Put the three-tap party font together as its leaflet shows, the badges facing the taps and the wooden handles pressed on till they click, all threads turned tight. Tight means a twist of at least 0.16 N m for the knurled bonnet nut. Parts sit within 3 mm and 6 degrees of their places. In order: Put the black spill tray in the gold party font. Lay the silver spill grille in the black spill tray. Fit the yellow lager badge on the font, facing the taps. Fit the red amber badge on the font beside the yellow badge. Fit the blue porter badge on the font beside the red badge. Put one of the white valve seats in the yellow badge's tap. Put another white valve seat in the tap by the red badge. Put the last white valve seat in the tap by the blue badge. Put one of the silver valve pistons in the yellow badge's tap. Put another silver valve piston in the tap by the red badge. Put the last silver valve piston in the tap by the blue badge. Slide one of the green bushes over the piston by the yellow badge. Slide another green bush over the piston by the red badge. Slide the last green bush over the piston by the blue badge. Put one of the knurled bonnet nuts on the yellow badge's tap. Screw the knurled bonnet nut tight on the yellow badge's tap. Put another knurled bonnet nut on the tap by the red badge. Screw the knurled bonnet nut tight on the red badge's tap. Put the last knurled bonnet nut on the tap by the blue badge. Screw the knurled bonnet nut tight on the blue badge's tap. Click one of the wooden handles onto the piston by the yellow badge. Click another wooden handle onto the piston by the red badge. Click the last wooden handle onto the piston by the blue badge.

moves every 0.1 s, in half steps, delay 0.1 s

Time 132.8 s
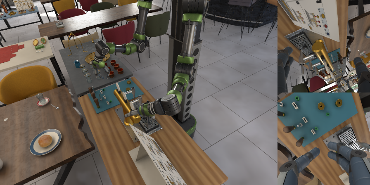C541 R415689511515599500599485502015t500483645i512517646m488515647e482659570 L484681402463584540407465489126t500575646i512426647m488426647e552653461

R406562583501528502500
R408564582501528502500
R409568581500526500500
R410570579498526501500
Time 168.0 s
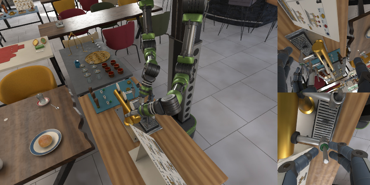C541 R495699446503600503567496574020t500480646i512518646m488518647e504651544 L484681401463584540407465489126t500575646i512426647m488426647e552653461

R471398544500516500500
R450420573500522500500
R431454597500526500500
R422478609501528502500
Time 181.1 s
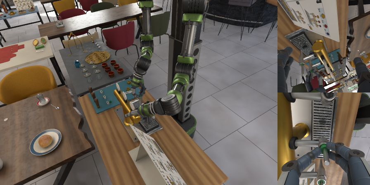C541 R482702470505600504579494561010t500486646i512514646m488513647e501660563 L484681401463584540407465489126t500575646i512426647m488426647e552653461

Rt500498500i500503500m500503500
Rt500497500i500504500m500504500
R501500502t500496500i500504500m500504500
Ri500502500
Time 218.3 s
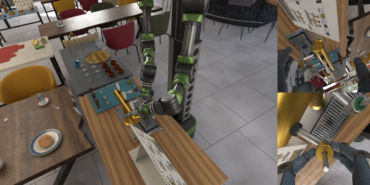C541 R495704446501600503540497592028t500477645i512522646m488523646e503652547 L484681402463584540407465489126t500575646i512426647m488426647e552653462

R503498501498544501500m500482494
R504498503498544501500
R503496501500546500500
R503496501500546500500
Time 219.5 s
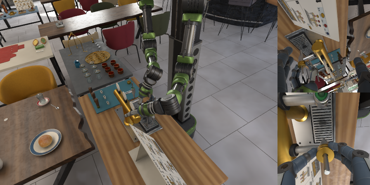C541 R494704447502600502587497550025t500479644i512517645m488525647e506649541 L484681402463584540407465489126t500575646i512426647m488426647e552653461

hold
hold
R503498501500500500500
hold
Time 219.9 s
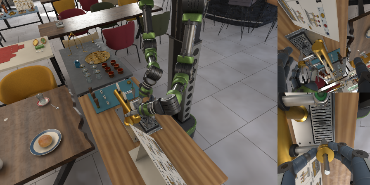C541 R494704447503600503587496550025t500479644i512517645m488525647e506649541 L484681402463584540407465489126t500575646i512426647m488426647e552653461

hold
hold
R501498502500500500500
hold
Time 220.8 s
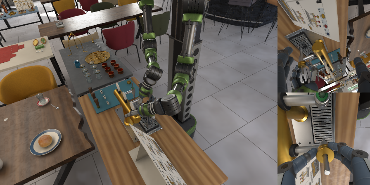C541 R494704447502600503586496551025t500479644i512517645m488525646e505649541 L484681401463584540407465489126t500575646i512426647m488426647e552653461

hold
Rt500516494i500494498m500480493
Rt500507498i500497499m500491498
Rt500499500i500501500m500501500
Rt500498500i500502500m500502500
Rt500497500i500503500m500502500
Rt500497500i500504500m500503500
Rt500495501i500509501m500504500
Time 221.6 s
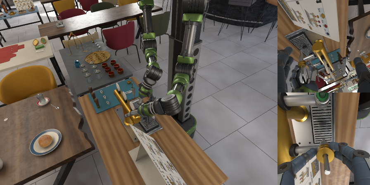C541 R494704447502600503586496551030t500476644i512519645m488528647e505649541 L484681402463584540407465489126t500575646i512426647m488426647e552653461

Ri500510501m500502500
Rt500496501i500507501m500499500
hold
R500498504
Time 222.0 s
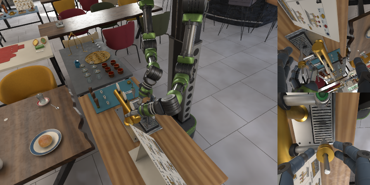C541 R494704447502600503586496551041t500471645i512529647m488530647e505649541 L484681401463584540407465489126t500575646i512426647m488426647e552653461

R503482501497504499500
R506456495497506499500
R506420495497506499500
R503390501500506500500
R484384526500508500500
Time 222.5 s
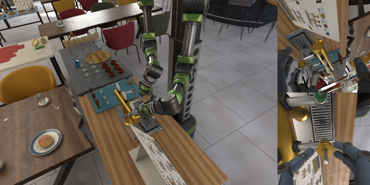C541 R494698446503600502587497549041t500470646i512529647m488529647e506648540 L484681402463584540407465489126t500575646i512426647m488426647e552653461

R463398558500512500500
R441428590500516500500
R426454609500518500500
R419478617502518499500
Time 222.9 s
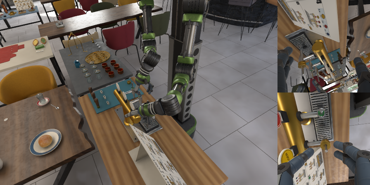C541 R490681453503600501590497543041t500470646i512529647m488529647e504650543 L484681401463584540407465489126t500575646i512426647m488426647e552653461

R418496620502518499500
R418508620502518499500
R418518620503518501500
R418524620501518502500
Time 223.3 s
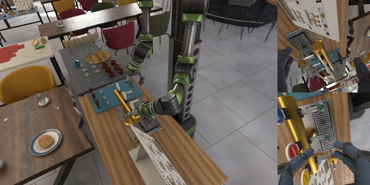C541 R476679472504600501594496534041t500470646i512529647m488529647e500657557 L484681402463584540407465489126t500575646i512426647m488426647e552653461

R420530619501518502500
R422536618501518502500
R423542615503518501500
R423548612500518500500
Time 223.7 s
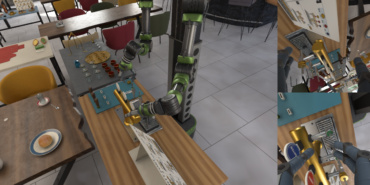C541 R462684492503600500597497524041t500470646i512529647m488529647e498662572 L484681402463584540407465489126t500575646i512426647m488426647e552653461

R425552611500518500500
R426558609501518502500
R427564606501518502500
R430572604501518502500
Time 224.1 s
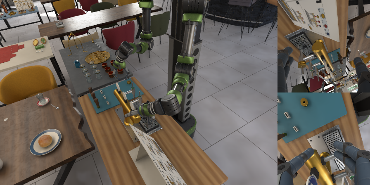C541 R449692510504600500599496513041t500470646i512529647m488529647e501664586 L484681402463584540407465489126t500575646i512426647m488426647e552653461

R433578601501518502500
R437584596501518502500
R439592591501518502500
R444600583501518502500
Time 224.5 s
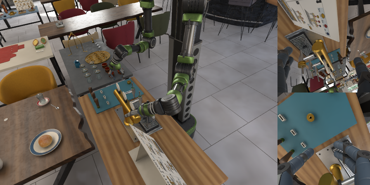C541 R437705527504600500600496503041t500470646i512529647m488529647e505664594 L484681402463584540407465489126t500575646i512426647m488426647e552653461

R450610576501518502500
R458618563499516503500
R466626552499516503500
R478616536499512503500
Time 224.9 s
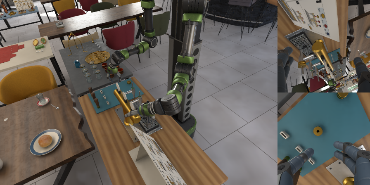C541 R428723540504600500600496493041t500470646i512529647m488529647e508664596 L484681402463584540407465489126t500575646i512426647m488426647e552653461

R487598523
R494566510
hold
R501512502500500500500
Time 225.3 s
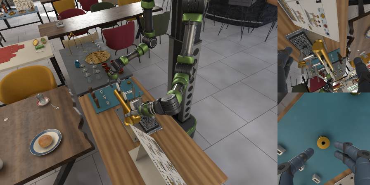C541 R425741544503600500599496487041t500470646i512529647m488529647e507664595 L484681402463584540407465489126t500575646i512426647m488426647e552653461

hold
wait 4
R500498500
hold
hold
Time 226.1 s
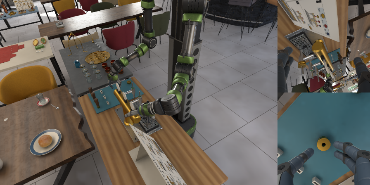C541 R425742544504600500599496487041t500470646i512529647m488529647e506664595 L484681402463584540407465489126t500575646i512426647m488426647e552653461

R501498502
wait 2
R501510502
R501524502
R501540502
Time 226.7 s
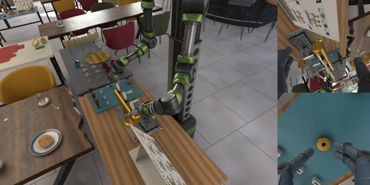C541 R425743544504600500599496487041t500470646i512529647m488529647e506664594 L484681402463584540407465489126t500575646i512426647m488426647e552653461

R501548502
R501544502
R501532502
R501518502
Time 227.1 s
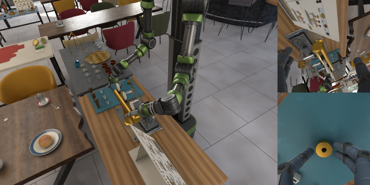C541 R425750544504600500599496487041t500470646i512529647m488529647e504664593 L484681402463584540407465489126t500575646i512426647m488426647e552653461

hold
hold
hold
Rt500504500i500496500m500496500
Rt500505500i500495500m500495500
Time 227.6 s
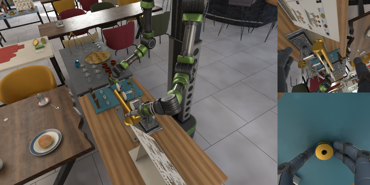C541 R425752544503600500599497487041t500470646i512529647m488529647e504664592 L484681402463584540407465489126t500575646i512426647m488426647e552653461

Rt500505500i500495500m500495500
Rt500505500i500495500m500495500
Rt500501500i500495500m500495500
Ri500499500m500498500
Rt500507498i500496499m500496499
Rt500514495i500492497m500492497
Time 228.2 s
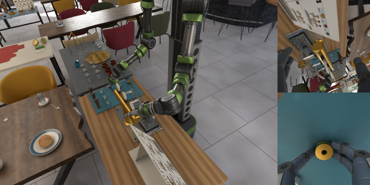C541 R425752544504600500599496487031t500474646i512524647m488523647e504664593 L484681402463584540407465489126t500575646i512426647m488426647e552653461

R501498502t500518494i500488496m500488496
R501490502i500488496m500488496
R501482502i500487496m500487496
R501474502
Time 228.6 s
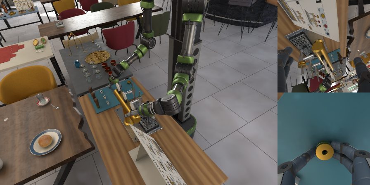C541 R425752544504600500599496487028t500477645i512523646m488523647e504664593 L484681402463584540407465489126t500575646i512426647m488426647e552653461

R501470502
R501476502
hold
hold
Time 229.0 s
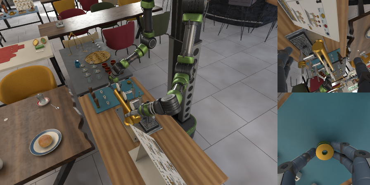C541 R425748544503600500599497487028t500477645i512523646m488523647e505664594 L484681402463584540407465489126t500575646i512426647m488426647e552653461

R501496502
hold
hold
R502466499500490500500
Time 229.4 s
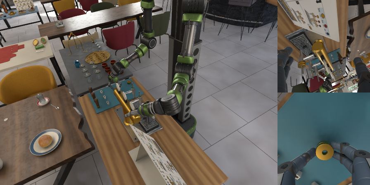C541 R425747544503600500599497487028t500477645i512523646m488523647e505664594 L484681402463584540407465489126t500575646i512426647m488426647e552653461

R504432495500480500500
R511398487500470500500
R520382478500466500500
R529378465500462500500
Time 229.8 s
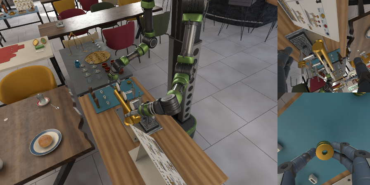C541 R426738543503600500600497496028t500477645i512523646m488523647e508664596 L484681402463584540407465489126t500575646i512426647m488426647e552653461

R538380455499462498500
R545386443499460498500
R551392437501460497500
R556400430501460497500
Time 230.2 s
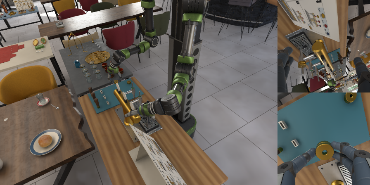C541 R431718536503600501598497518028t500477645i512523646m488523647e510664598 L484681402463584540407465489126t500575646i512426647m488426647e552653461

R561408423501462497500
R565416416499462498500
R569422412499462498500
R573428410499462498500
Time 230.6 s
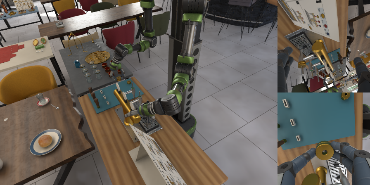C541 R441702523503600503591496540028t500477645i512523646m488523647e507664596 L484681402463584540407465489126t500575646i512426647m488426647e552653461

R573434407499460498500
R574440405499460498500
R578448403499462498500
R579454400501462497500
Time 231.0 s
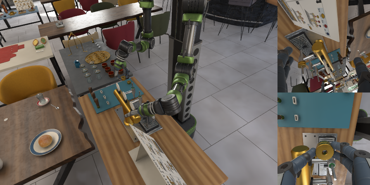C541 R453691508503600503580496560028t500477645i512523646m488523647e502664589 L484681402463584540407465489126t500575646i512426647m488426647e552653461

R580460399501462497500
R579466397499460498500
R582476398499462498500
R582490398499462498500
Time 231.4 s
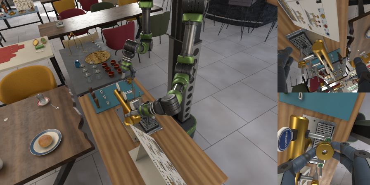C541 R466684490502600505564495576028t500477645i512523646m488523647e499663577 L484681401463584540407465489126t500575646i512426647m488426647e552653461

R580504402499466498500
R563522422499476498500
R543534448
R523530475
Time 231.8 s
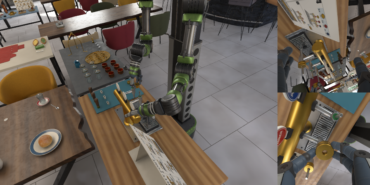C541 R479684473502600506548494588028t500477645i512523646m488523647e500660565 L484681401463584540407465489126t500575646i512426647m488426647e552653461

R509516491497498499500
R503504501
hold
hold
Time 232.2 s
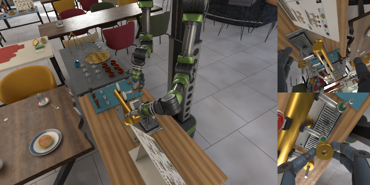C541 R482688470502600505546494589028t500477645i512523646m488523647e500660564 L484681402463584540407465489126t500575646i512426647m488426647e552653461

Rt500514496
R499504503
R499514503
R500520504
R500518504
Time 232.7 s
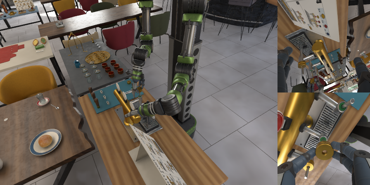C541 R482689470502600505546495589028t500477645i512523646m488522647e500660564 L484681401463584540407465489126t500575646i512426647m488426647e552653461

R499516503
R499516503
R501522502
R501534502
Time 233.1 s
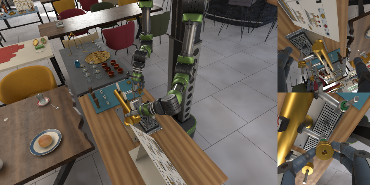C541 R482693470502600505546495589028t500477645i512523646m488522647e500660565 L484681402463584540407465489126t500575646i512426647m488426647e552653461

R502540504
R500542504
R500536504
R501526502
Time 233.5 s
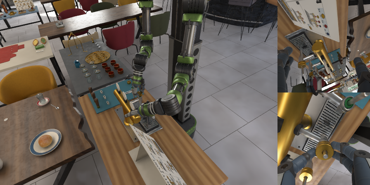C541 R482699470502600505546494589028t500477645i512523646m488522647e500660567 L484681401463584540407465489126t500575646i512426647m488426647e552653461

R501516502498510501500
R501506502498524501500
R499502503498538501500
R499500503500546500500
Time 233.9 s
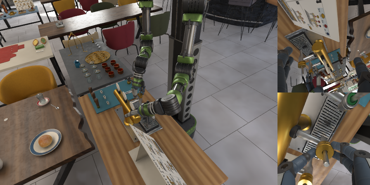C541 R482703470502600504550495586028t500477645i512523646m488523647e501661567 L484681402463584540407465489126t500575646i512426647m488426647e552653461

R499500503500550500500
R499500503500550500500
R499498503500550500500
R499498503500550500500
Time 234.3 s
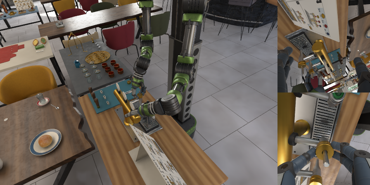C541 R482703470504600503572495570028t500477645i512523646m488523647e501660565 L484681402463584540407465489126t500575646i512426647m488426647e552653461

R501498502500550500500
R501500502500550500500
R501500502500542500500
hold
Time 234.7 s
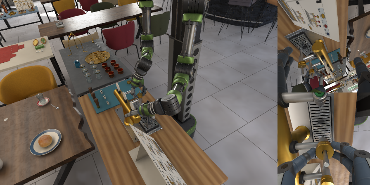C541 R482703470505600502589495546028t500477645i512523646m488523647e502659562 L484681402463584540407465489126t500575646i512426647m488426647e552653461

R501498502501512502500
hold
hold
hold
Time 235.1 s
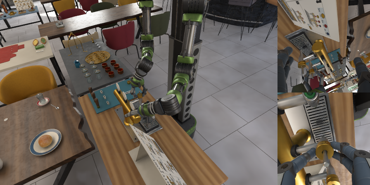C541 R482703470504600502593495535028t500477645i512523646m488522647e502659561 L484681402463584540407465489126t500575646i512426647m488426647e552653461

R501500502t500511497i500490497m500490497
Rt500504499i500496499m500496499
Rt500499500i500501500m500501500
Rt500498500i500502500m500502500
Rt500497500i500503500m500503500
Rt500496500i500504500m500504500
Rt500496500i500504500m500504500
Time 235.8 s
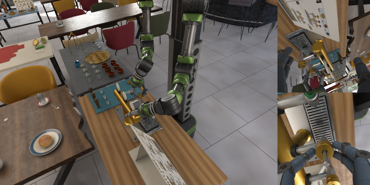C541 R482703470504600502593495535034t500474645i512526647m488525647e502659561 L484681401463584540407465489126t500575646i512426647m488426647e552653461

Rt500497500
Rt500498500i500501500
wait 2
R502498504495500512500
R505500506491500523500
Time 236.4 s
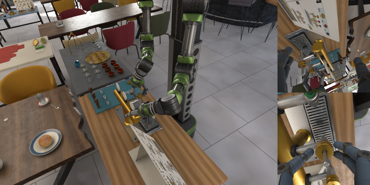C541 R482703470504600502593495535041t500470645i512529647m488529647e502659561 L484681402463584540407465489126t500575646i512426647m488426647e552653461

R507502510487500532500
R506504512486500534500
R507506517486500534500
R507508521486500534500
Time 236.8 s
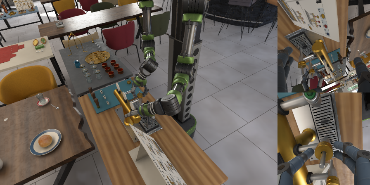C541 R482703470492600497593509535041t500470645i512529647m488529647e504660565 L484681401463584540407465489126t500575646i512426647m488426647e552653461

R509510527486500534500
R512508532488498533500
R522506538490492523500
R532504540495486512500
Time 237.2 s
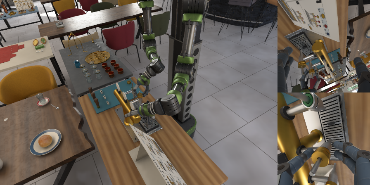C541 R483705474470595489589532533042t500469646i512529647m488529647e506662572 L484681401463584540407465489126t500575646i512426647m488426647e552653461

R542502532497482504500
R549500520500480500500t500505500
R551498498500480500500t500506499
R547498478500478500500t500506499
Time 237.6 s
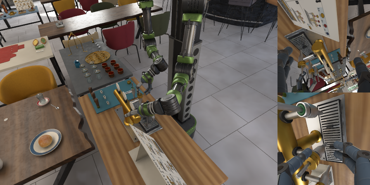C541 R488705480466593484584538540045t500466646i512529647m488529647e506663581 L484681402463584540407465489126t500575646i512426647m488426647e552653461

R534498457499476498500t500504499
R514500450502476499500
R491500453502478499500t500498501
R472500460499478498500t500495501
